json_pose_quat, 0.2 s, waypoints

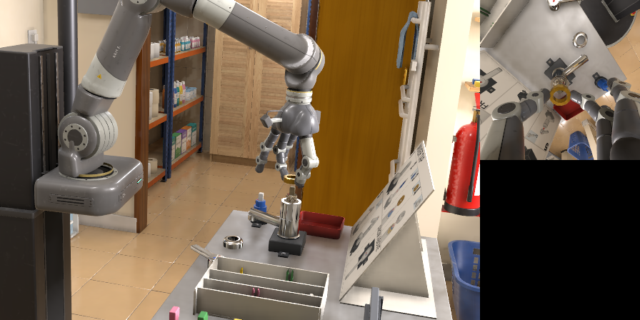R 587 -45 186, 0 0 -100, -65 76 0, 35, tips 0 -30 176, 30 95 176, 0 29 178, -30 94 176. Camera 648 -1448 604, -13 95 -27, 99 15 6
{"arm": {"position": [0.587, -0.045, 0.186], "rotation": [0.001, -0.346, 0.938, -0.002], "gripper": 0.035, "thumb": [0.000, -0.030, 0.176], "index": [0.030, 0.095, 0.176], "middle": [0.000, 0.029, 0.178], "ring": [-0.030, 0.094, 0.176]}}

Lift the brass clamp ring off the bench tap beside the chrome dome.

{"arm": {"position": [0.569, -0.049, 0.203], "rotation": [0.001, -0.322, 0.947, -0.002], "gripper": 0.020, "thumb": [0.000, -0.012, 0.169], "middle": [0.000, 0.000, 0.167], "ring": [-0.030, 0.094, 0.177]}}
